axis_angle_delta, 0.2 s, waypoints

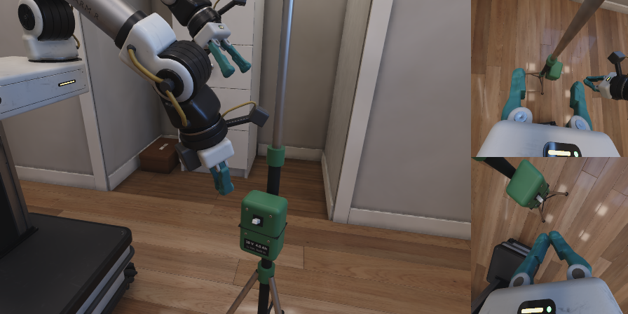R 614 -156 661, 24 24 -94, 64 -77 -4, 0. L 593 34 819, 66 -16 -73, -20 -98 3, 72. Camera 715 -583 904, -17 90 -41, 98 20 2

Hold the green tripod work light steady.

right position: 3.4 2.0 -2.8; rotation: 0.20 -0.48 0.85 9.4; gripper: 0.0
left position: 2.8 -1.7 0.7; rotation: -0.16 -0.96 -0.24 10.5
